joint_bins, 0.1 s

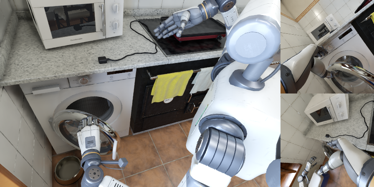R joints 99 95 -41 137 -66 77 -67, 313 -175 1086, 28 83 -48, 81 -47 -33, 96, tips 15 -12 123, 21 106 124, 4 106 125, -13 107 122, -28 104 102. L joints -2 21 7 100 95 -56 -72, 454 132 738, 45 -55 -71, -45 55 -71, 73, tips 15 -3 124, 21 -91 125, 4 -91 125, -12 -92 122, -28 -93 108. Torso joints 425. Camera 182 427 1357, 22 -67 -71, -90 -41 11

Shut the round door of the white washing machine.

135 126 123 127 128 130 129 255 128 128 128 128 128 128 128 128 128 128 128 128 128 128 128 128 127 129 129 126 127 130 194 128 128 128 128 128 128 128 128 128 128 128 128 128 128 128 124
